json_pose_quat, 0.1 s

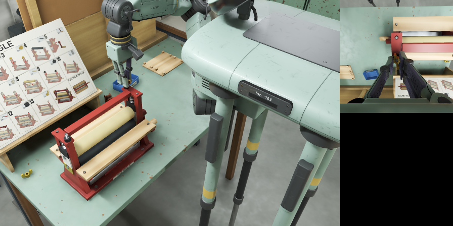R 485 128 277, 0 -1 -100, 1 100 -1, 13. Base. Camera -205 701 928, 48 -56 -67, -76 -65 0
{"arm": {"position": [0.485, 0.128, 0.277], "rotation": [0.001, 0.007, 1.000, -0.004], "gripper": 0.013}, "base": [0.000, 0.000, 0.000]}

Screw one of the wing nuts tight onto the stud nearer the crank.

{"arm": {"position": [0.486, 0.129, 0.275], "rotation": [0.000, 0.244, 0.970, -0.004], "gripper": 0.000}}
